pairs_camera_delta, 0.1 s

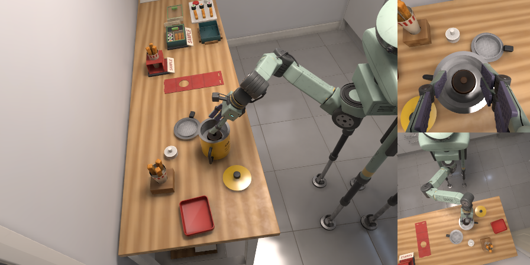R 61 -36 1032, -47 47 75, 14 -80 58, 59. Base. Camera 976, -12 -60 -79

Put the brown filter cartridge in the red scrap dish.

position x=-2 y=+13 z=+20 rotation rx=-0.1 ry=+0.0 rz=+0.0 grip=-28 | base forward=+0 left=+0 turn_left=+0.0
